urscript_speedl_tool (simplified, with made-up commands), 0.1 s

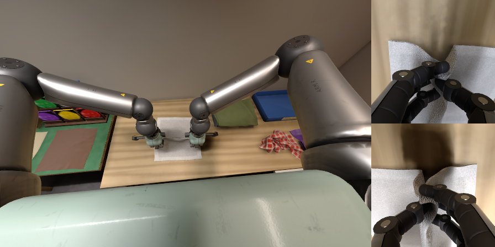R 53 633 277, -1 99 13, 8 13 -99, 2, tips 0 -11 144, 23 -9 141, 0 8 147, -23 -4 143. L -150 630 269, -2 99 14, -8 -14 99, 1, tips 0 12 142, 23 12 141, 0 -7 147, -23 5 143. Base. Head -5 58. Camera 1483, 0 85 53, 100 0 0

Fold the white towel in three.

right: speedl(in_tool([-0.003, -0.088, -0.067, 0.17, 0.01, 0.00]), a=5)
right: rq_move(255)
right: set_thumb([0.000, 0.000, 0.000])
right: set_index([0.000, 0.000, 0.000])
right: set_middle([0.000, 0.000, 0.000])
right: set_ring([0.000, 0.000, 0.000])
left: speedl(in_tool([0.001, 0.088, -0.063, -0.23, 0.03, 0.00]), a=5)
left: rq_move(255)
left: set_thumb([0.000, 0.000, 0.000])
left: set_index([0.000, 0.000, 0.000])
left: set_middle([0.000, 0.000, 0.000])
left: set_ring([0.000, 0.000, 0.000])
set_base([0.000, 0.000, 0.00])
set_head([0.00, 0.00])
